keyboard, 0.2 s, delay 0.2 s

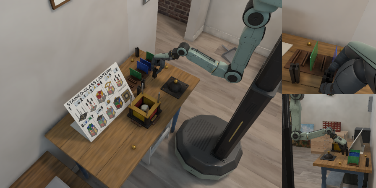R 106 1174 1120, -28 92 -27, -70 0 71, 8, tips 19 36 148, 21 73 150, 8 53 77, -14 51 68. Base. Camera 1285, 0 79 61, 100 -1 0

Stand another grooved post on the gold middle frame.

> a12 r35 s28 q1 x8
